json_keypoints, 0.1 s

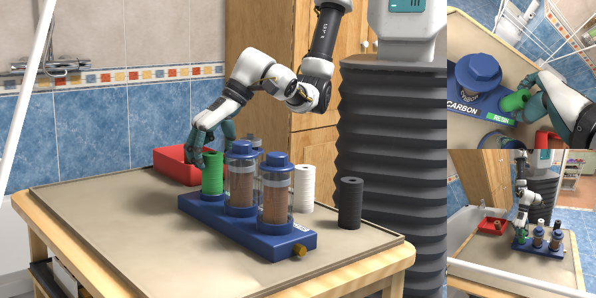R 501 -340 929, -1 -3 -100, 77 -64 1, 49, tips 15 13 124, 24 77 126, 6 78 126, -10 42 57, -22 41 52. Base. Camera 1510 112 1244, -89 -38 -25, -39 92 0
{"arm": {"points": [502.7, -336.5, 1048.7, 474.5, -317.5, 928.5, 527.9, -361.9, 929.0], "thumb": [14.5, 12.7, 124.3], "index": [24.4, 76.5, 125.7], "middle": [6.0, 77.9, 125.7], "ring": [-9.8, 42.1, 56.6], "little": [-22.1, 41.2, 51.6]}, "base": [0.0, 0.0, 0.000]}

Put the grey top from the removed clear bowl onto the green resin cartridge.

{"arm": {"points": [503.4, -336.5, 1051.7, 471.3, -314.3, 931.4, 532.3, -365.1, 932.0], "thumb": [14.5, 9.6, 124.3], "index": [23.4, 83.8, 125.6], "middle": [6.0, 83.5, 125.6], "ring": [-9.8, 40.1, 60.9], "little": [-21.6, 39.8, 56.2]}, "base": [0.0, -0.1, 0.000]}
